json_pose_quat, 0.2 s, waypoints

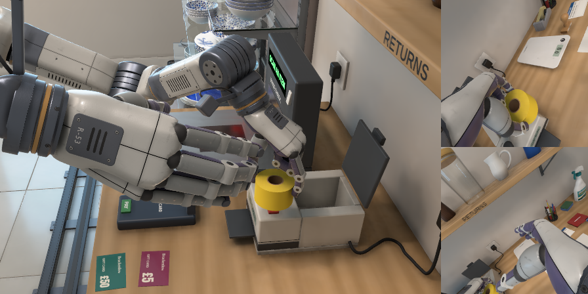R 485 -311 1333, 63 64 -43, 69 -72 -6, 96, tips 15 -12 123, 21 106 124, 4 106 125, -13 107 122, -28 104 102. L 624 -70 1074, 0 0 -100, -83 56 0, 42, tips 15 -8 124, 16 -84 125, 6 -45 63, -10 -42 56, -22 -41 51. Camera 460 -711 1577, 9 83 -55, 99 -10 1
{"right": {"position": [0.485, -0.311, 1.333], "rotation": [0.224, -0.791, -0.298, -0.486], "gripper": 0.096, "thumb": [0.015, -0.012, 0.123], "index": [0.021, 0.106, 0.124], "middle": [0.004, 0.106, 0.125], "ring": [-0.013, 0.107, 0.122], "little": [-0.028, 0.104, 0.102]}, "left": {"position": [0.624, -0.070, 1.074], "rotation": [0.001, 0.467, -0.884, -0.002], "gripper": 0.042, "thumb": [0.015, -0.008, 0.124], "index": [0.016, -0.084, 0.125], "middle": [0.006, -0.045, 0.063], "ring": [-0.010, -0.042, 0.056], "little": [-0.022, -0.041, 0.051]}}

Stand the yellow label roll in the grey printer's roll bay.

{"left": {"position": [0.667, -0.042, 1.077], "rotation": [-0.001, 0.467, -0.884, -0.001], "gripper": 0.027, "thumb": [0.016, -0.026, 0.123], "index": [0.016, -0.067, 0.124], "ring": [-0.010, -0.043, 0.056], "little": [-0.022, -0.042, 0.050]}}
